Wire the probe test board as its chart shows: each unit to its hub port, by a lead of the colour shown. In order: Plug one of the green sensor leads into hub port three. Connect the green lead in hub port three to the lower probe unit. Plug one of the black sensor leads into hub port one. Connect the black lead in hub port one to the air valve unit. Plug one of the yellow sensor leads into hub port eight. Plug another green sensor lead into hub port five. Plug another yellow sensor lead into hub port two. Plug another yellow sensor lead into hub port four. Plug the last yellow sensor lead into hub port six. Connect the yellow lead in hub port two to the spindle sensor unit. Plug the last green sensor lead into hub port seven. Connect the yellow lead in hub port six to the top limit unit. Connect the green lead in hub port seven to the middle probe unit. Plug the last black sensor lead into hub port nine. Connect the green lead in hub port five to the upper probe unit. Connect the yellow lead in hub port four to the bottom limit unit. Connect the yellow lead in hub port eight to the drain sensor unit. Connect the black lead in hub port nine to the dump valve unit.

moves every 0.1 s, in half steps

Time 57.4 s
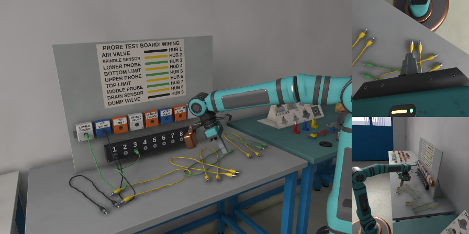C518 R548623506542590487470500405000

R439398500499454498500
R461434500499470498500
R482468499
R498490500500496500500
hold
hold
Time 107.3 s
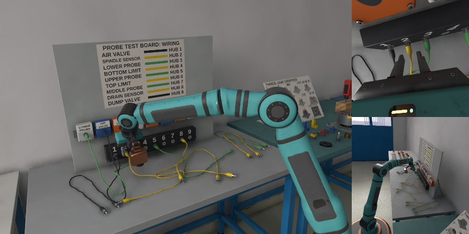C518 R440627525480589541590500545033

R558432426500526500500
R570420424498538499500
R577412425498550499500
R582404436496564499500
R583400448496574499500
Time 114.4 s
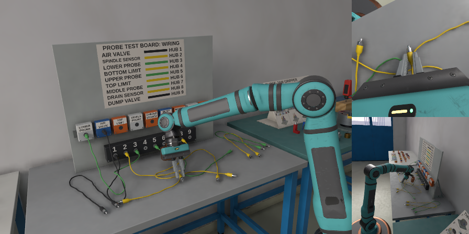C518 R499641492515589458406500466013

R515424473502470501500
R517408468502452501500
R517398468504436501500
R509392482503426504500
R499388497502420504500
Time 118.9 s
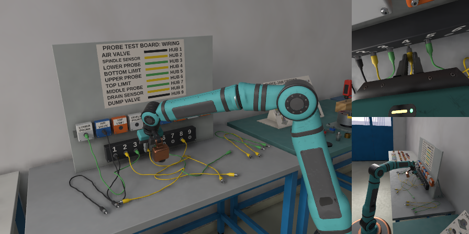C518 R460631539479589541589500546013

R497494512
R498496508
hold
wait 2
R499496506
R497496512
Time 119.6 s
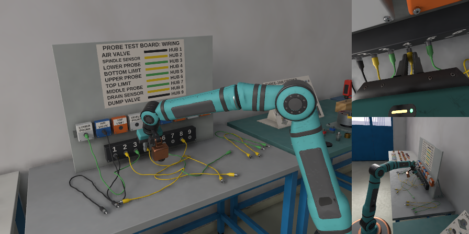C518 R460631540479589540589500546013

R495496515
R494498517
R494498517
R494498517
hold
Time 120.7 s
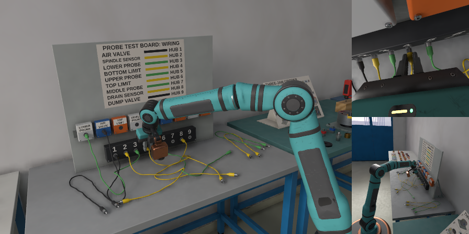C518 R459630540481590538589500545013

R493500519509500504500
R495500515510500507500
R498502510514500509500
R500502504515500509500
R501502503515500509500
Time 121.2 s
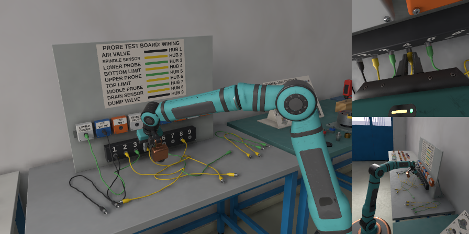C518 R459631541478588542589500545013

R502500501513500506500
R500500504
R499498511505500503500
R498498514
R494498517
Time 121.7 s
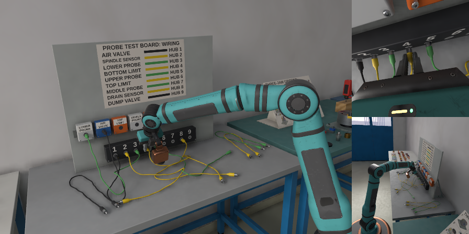C518 R459631541477585546589500545013

hold
hold
hold
R497498512506498505500
R498500510508498506500
R500500504512498508500
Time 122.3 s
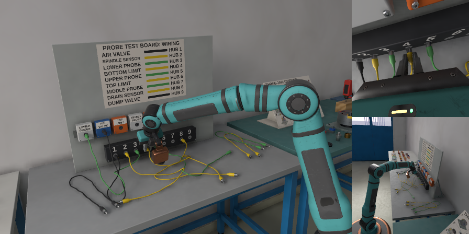C518 R459631541476585547589500545013

R502500501514500509500
R503500499512500508500
R503500499511500505500
R502498505
R498498510504500502500
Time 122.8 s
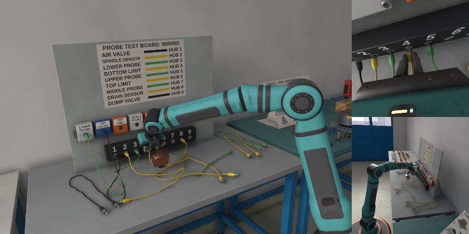C518 R459632541473580553589500545013

R497496512
R495498515
hold
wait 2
R501496503
R503496499
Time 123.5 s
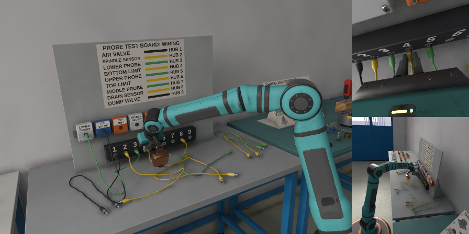C518 R459632542473580553589500545013

R503496497
hold
hold
hold
R503496499500500500520
R502496501
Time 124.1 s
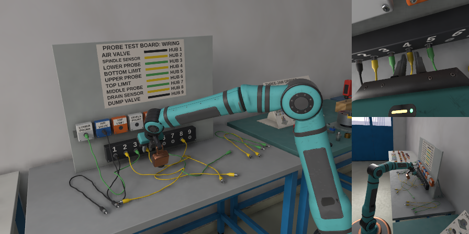C518 R459631542472580554589500545032

hold
hold
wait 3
R503496497
R509490491
R513482482
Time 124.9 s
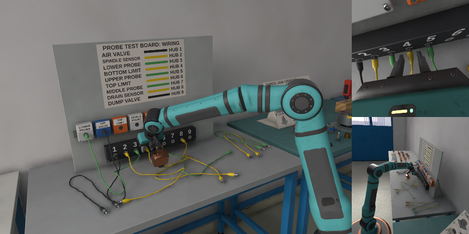C518 R459631541473580554589500545033

R522470466
R531460452500504500500
R546450438500508500500
R561442429498516499500
R577432429497526501500
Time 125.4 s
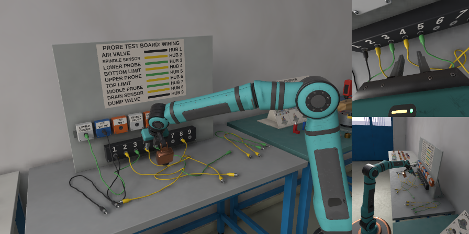C518 R467622530476580555592500540033

R586422434496534500500
R593412451496544499500
R596404467494552498500
R600406485494562499500
R606412497494570499500
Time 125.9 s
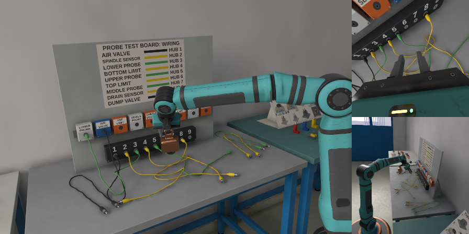C518 R487604521495582557600501506033

R614436504494580500500
R622458507492588500500
R630478506492596501500
R634490505492600502500
R636496503493600503500
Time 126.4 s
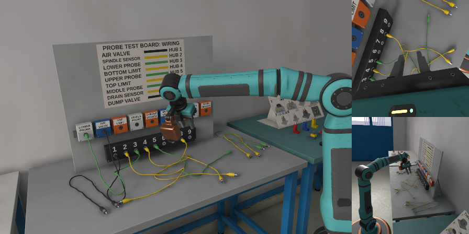C518 R512597522528585544583501445033

R635498502493600504500
R633498501494602505500
R630498499495602506500
R628500499496602507500
R626500500497600507500
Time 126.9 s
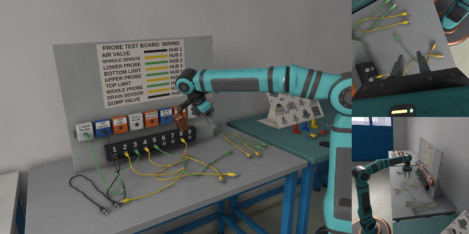C518 R539598522545588512525501403033

R625500500498600506500
R623498500499600506500
R620500500500600506500
R617502501501598506500
R611512506502594506500
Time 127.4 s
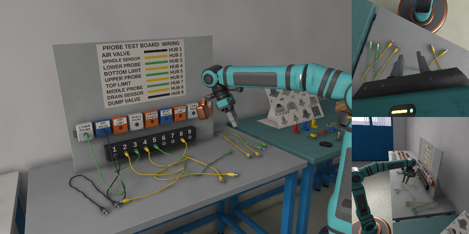C518 R562598522539590483460500408033

R603524512502590504500
R586546523500584500500
R570568535499574498500
R547584556497564497500
R528588574497554498500
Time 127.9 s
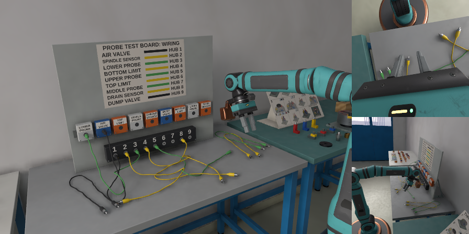C518 R580610529520590462413499451033

R509584591497546498500
R498578597497540496500
R493562588499532497500
R493548571501524498500
R495528546500516500500
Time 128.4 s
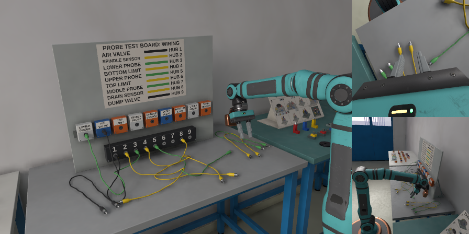C518 R580624547512589456404500474033

R496514526
hold
R500500502
hold
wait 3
R499498496
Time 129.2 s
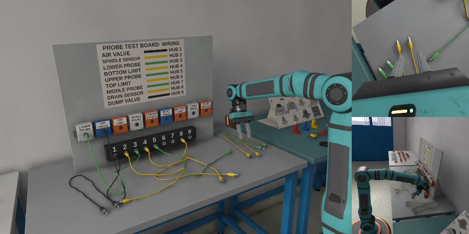C518 R579626550510589456403500477033

hold
R499498496
hold
hold
R502506490
R504516482500500500497
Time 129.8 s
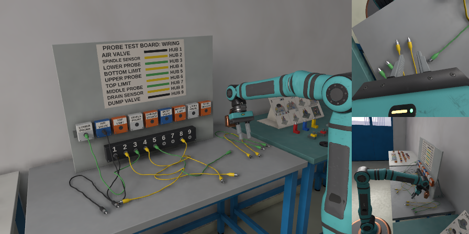C518 R579627549510589456403500477033

R506536469
R509552457
R512562453
R511562457502500500500
R508556469
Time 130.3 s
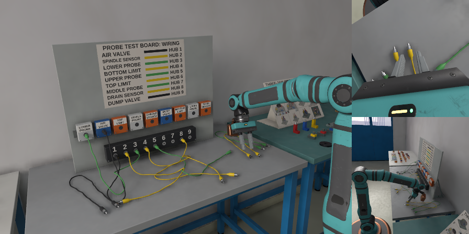C518 R581638541510589456403500477030

R504548480
R502534490
R501522496
R500510498
R500504498
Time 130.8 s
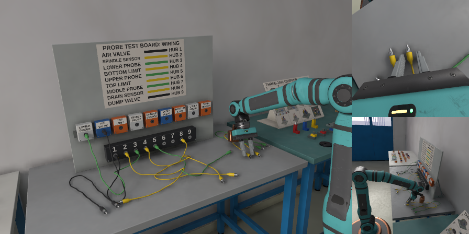C518 R581645540510589456403500477030

hold
R500498498500500500470
hold
hold
hold
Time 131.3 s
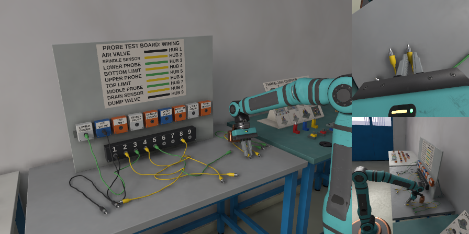C518 R581645540510589456403500477013

hold
hold
hold
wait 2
R500496498
R501492496
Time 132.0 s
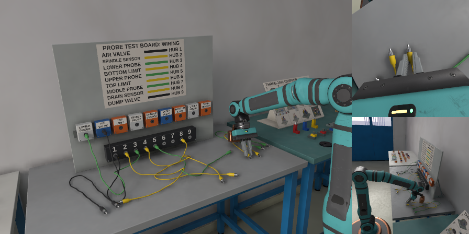C518 R581645540510589456403500477013

R501480494
R502466490500496500500
R505448476500490500500
R507434458502482500500
R505420440502470500500
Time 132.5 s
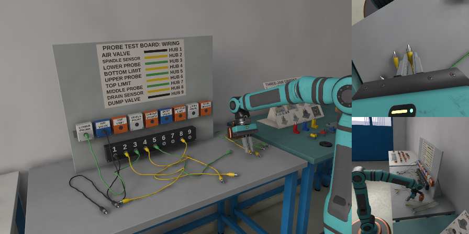C518 R582638537512589457404500472013

R502410428502460500500
R489398434500448500500
R475388446500438500500
R461382464500432500500
R451382476501430503500
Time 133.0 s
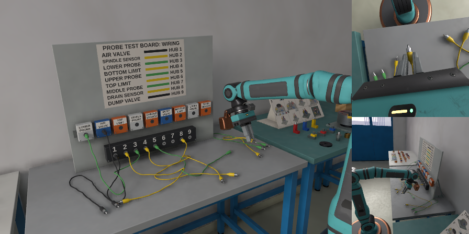C518 R580619525525590464418500443013

R442390487500428503500
R436406496500424503500
R429432501500422500500
R426458506500418500500
R422478508499418498500
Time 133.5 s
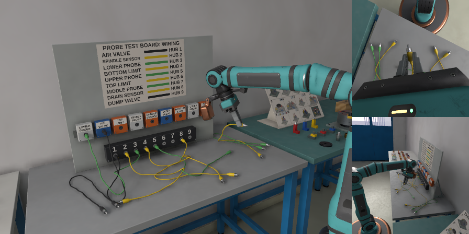C518 R565599524540590486466500406013

R421490507499416498500
R420496508500416500500
R418498509500416500500
R418498508500416500500
R416498508502416500500
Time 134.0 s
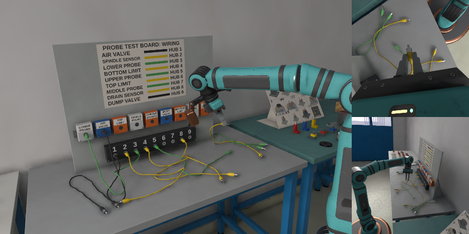C518 R550598526542590509521500402013

R416498508502416500500
R414496507502416501500
R414496508500416500500
R412498507500416500500
R411498506501416501500
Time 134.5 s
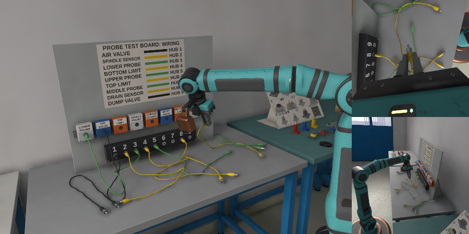C518 R529597528528590534578499437013

R412502505501416502500
R413512503503418501500
R414530503503418501500
R414556503503420501500
R415578507500424502500
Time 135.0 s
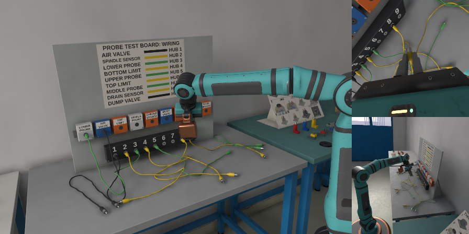C518 R510602529504589545600500493013

R417592517500430502500
R418596529500438502500
R421592546500446502500
R425582556500456502500
R437572559499468502500
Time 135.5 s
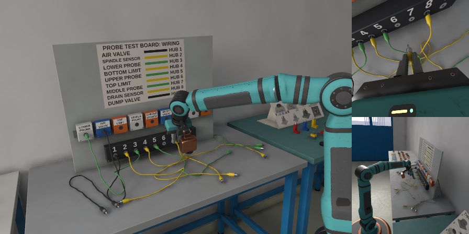C518 R493621535484589542593500537013

R452560557499480502500
R470544546
R482532536500496500500
R490518522
R495510511
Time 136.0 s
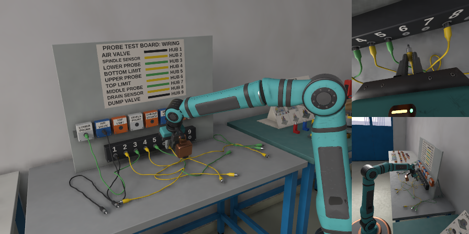C518 R485631545480589540589500545013

hold
hold
hold
hold
hold
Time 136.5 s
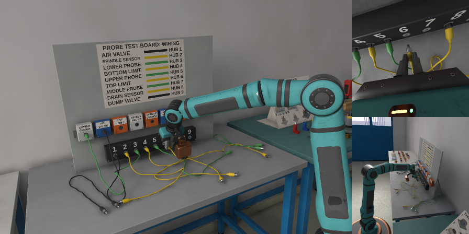C518 R485632545480589541589500545013

R504498502
hold
hold
hold
hold
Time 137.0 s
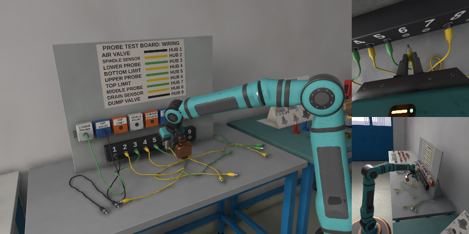C518 R485632546480589540589500545013

R500496504
R497496512
R492496521
R490498526
R490498526
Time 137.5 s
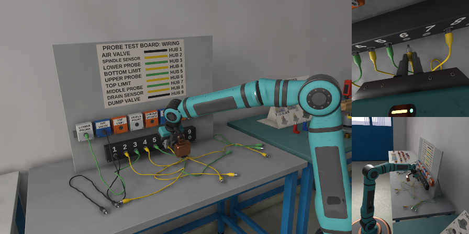C518 R484631548480589540589500545013

R492498523
R492496521
R491496520
R493496519502500501500
R493498519
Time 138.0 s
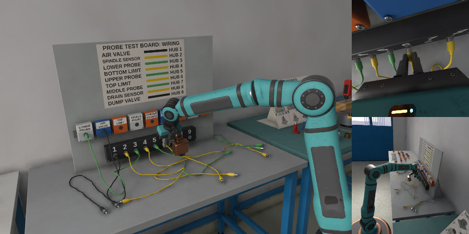C518 R482631552480590539589500545013

hold
hold
hold
R501496503
R504496497
hold
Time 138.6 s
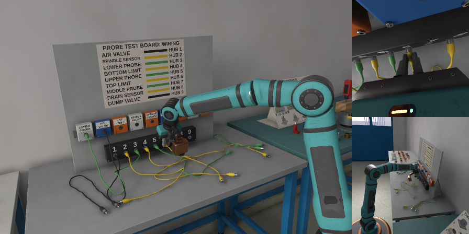C518 R481632553479589540589500546013

hold
hold
R503496499500500500520
R502496501
hold
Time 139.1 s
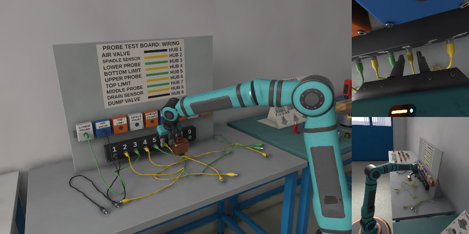C518 R481631553479589540589500546033

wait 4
R503498499
R504496497
R507490490
R511482481502502501500
R519472465
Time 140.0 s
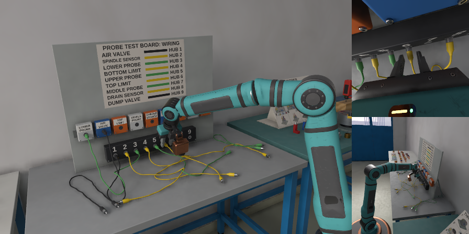C518 R482631552479589540589500545033

R527460448500506500500
R533446429499514502500
R536434417497526501500
R535422404498540499500
R534414402496552499500
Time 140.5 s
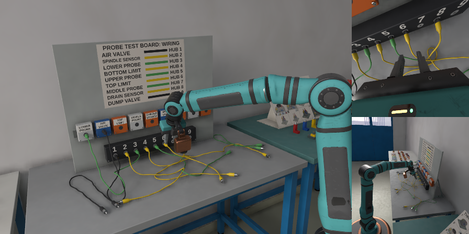C518 R488620537484589543594501533033

R526406405496564499500
R519404412496572499500
R509410422496582499500
R502424428494590500500
R498448434494596501500
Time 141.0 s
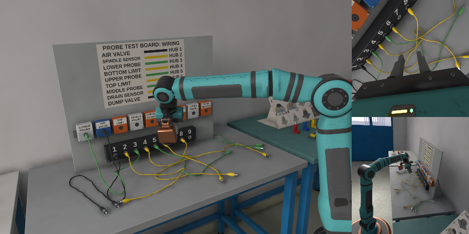C518 R491601519507590542598501481033

R496470433494600501500
R492486433494600502500
R490494432495602503500
R489498433495600504500
R490500431497600503500
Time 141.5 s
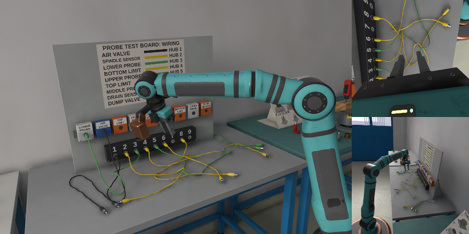C518 R489598505530592524561501421033

R489498430498600503500
R487498430498600504500
R484498431498600506500
R483498431497600504500
R481498431498600504500
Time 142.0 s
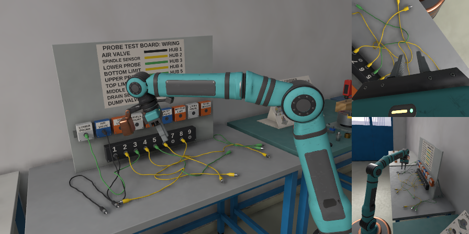C518 R486598491535593501500501400033

R481498434498602502500
R480498437498602500500
R476498443498600501500
R470498450498600501500
R464496457497600500500
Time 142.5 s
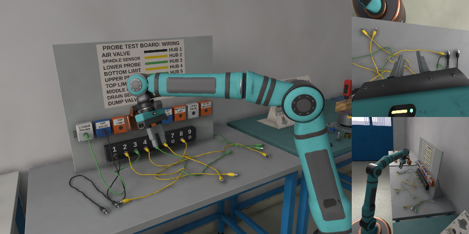C518 R481598478526594477433500426033

R461496465497600500500
R459496468497600501500
R458496472497600501500
R458498473498600501500
R457508476498600502500
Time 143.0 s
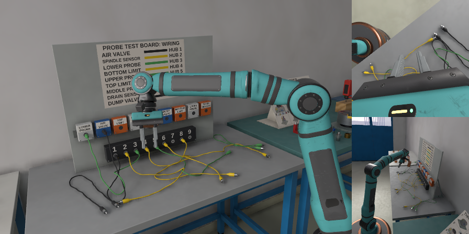C518 R471598470501593464400500498033

R458520476498600502500
R458546478498598502500
R459570481499598502500
R459598484499596503500
R464608485499590503500
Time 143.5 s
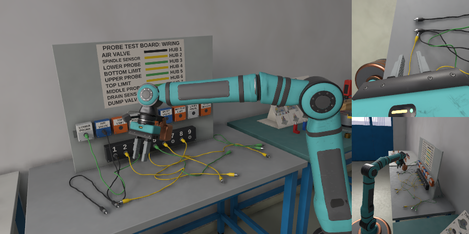C518 R463607466478593470419500559033

R472600487500576503500
R479582490502560501500
R487554494500540500500
R493530496500522500500
hold
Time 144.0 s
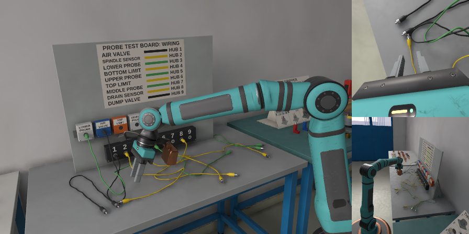C518 R457625464466593484456500590033

hold
hold
hold
R499508497500502500500
R493524495500504500494
R486548487500506500500
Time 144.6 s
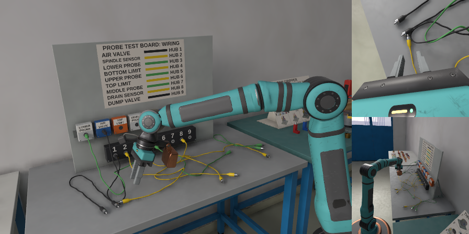C518 R456628463466593484458500591026

R480566485500506500500
R483572484500506500500
R486568488
R487552490
R486536492
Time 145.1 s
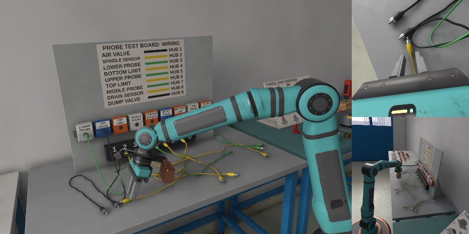C518 R452641460466593486461500592027

R482518491
R478506489
R480500490
R485498494
hold
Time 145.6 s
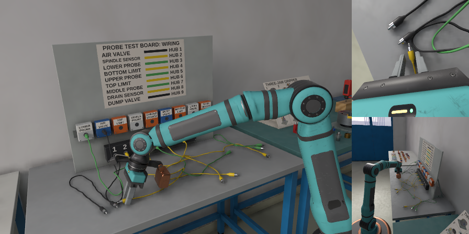C518 R448645458466593486461500592027

hold
hold
R503496499499500502473
hold
hold
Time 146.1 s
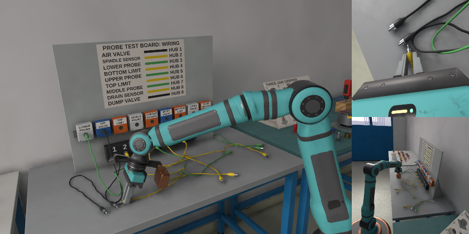C518 R447644458465593485461500592013

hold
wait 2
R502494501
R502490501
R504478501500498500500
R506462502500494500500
